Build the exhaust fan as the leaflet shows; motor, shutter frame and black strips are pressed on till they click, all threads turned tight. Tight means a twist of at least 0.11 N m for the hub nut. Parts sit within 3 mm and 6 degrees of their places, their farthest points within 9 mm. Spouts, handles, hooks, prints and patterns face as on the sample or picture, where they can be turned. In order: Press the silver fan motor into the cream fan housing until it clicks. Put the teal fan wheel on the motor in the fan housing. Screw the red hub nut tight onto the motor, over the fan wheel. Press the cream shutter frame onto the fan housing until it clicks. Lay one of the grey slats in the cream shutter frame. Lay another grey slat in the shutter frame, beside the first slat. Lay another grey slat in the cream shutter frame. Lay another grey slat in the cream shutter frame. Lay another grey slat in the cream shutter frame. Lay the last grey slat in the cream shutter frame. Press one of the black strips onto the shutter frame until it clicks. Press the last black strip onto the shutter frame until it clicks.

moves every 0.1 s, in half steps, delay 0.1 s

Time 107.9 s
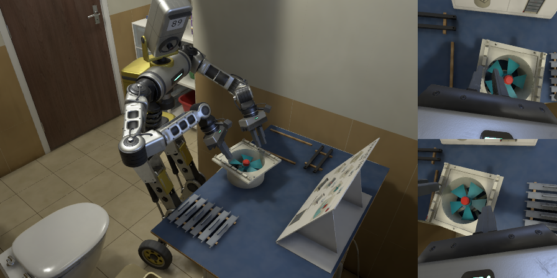C535 R514705511550585482467500406000e435665472 L548708534533586462425500434022e531688623

B500500440
R498500499 B500500438
B500500442
B500500451
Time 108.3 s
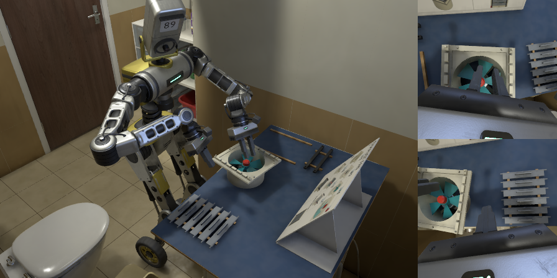C535 R496705498546585474451500413000e413665474 L534708515526587457414501449022e533688606

B500500466
R502500501 B500500484
R503500502 L503500502
hold
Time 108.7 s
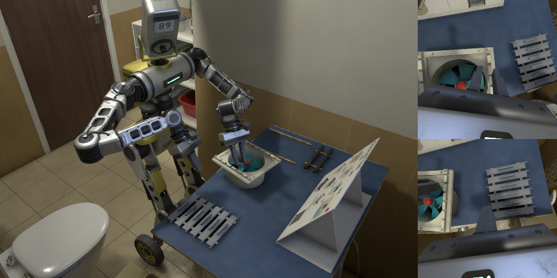C535 R487705493544585470443500418000e399665477 L526708507522587455410501456022e533688595

hold
hold
R481504481502502504540 L520498517500498500500
R460510462506504509540 L542494535500494500500
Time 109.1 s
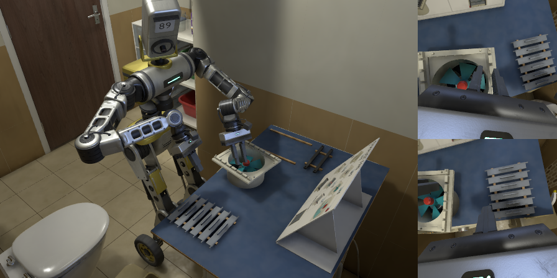C535 R487705493543585470444500417000e400665477 L527708507522586455410501456022e533688596

R450530451508506510540 L559492550500492500500
R448552450508506510533 L568492558500492500500
R456574457508504510500 L573492561500490500500
R468584469505502508500 L575490562500490500500
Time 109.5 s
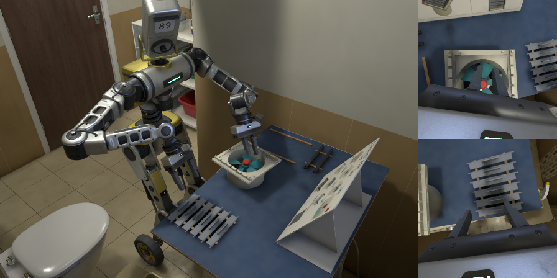C535 R478711484537589473440500420072e388663480 L538706517525586456412500452022e539688605

R479578480502502504500 L576490560502490501500
R487562487502502504500 L576492560502490501500
R494538494 L573492561500492500500
R498518499 L573490561500492500500e515498556
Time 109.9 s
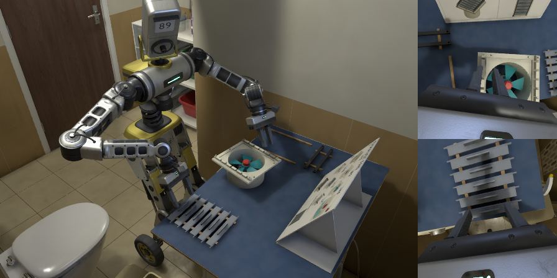C535 R472729478532592476439500421072e384666482 L557704532528587458417500444022e545687618

L575490562500490500500e511498551
R500502500 L575492562500490500500
L575490562500490500500
L571490560500490500500
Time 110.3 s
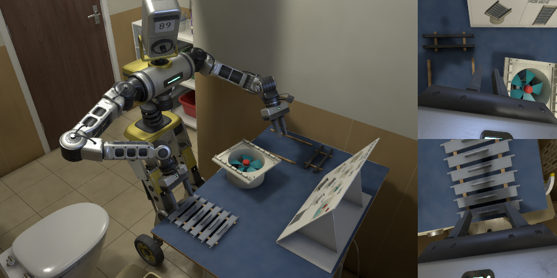C535 R472730478532592476439500421072e384666482 L571702544530586460420500440022e548686630

L560492551500492500500
L546494540500494500500
L527496521
hold
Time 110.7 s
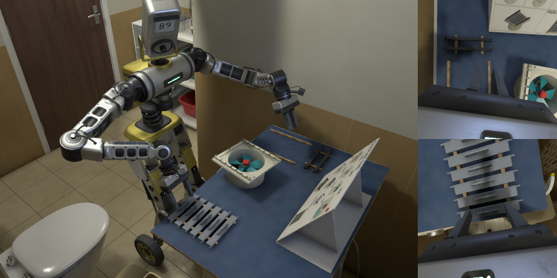C535 R472730479532592476439500421072e384666482 L585700556533586462424500435022e549684639

L500500500
hold
R500502500
R500516500
R500530500
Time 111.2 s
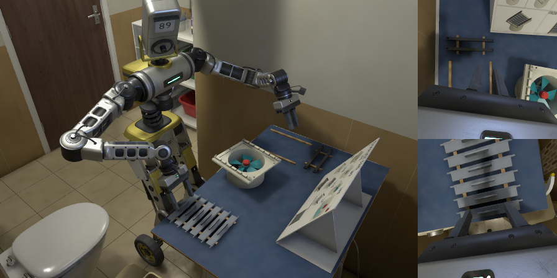C535 R472730478532591475439500421072e384666482 L585700556533586462424500435022e550684640

R501528498
R501518498
R500510500
hold
